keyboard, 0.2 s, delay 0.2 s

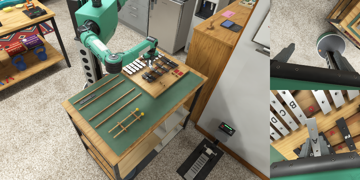R 117 961 1098, 0 100 0, 93 0 37, 23. L 171 743 1655, 0 100 0, -33 0 -94, 110. Base. Camera 1054, 0 76 65, 100 0 0

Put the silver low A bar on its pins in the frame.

R> a16 f6 w32 q7 x10
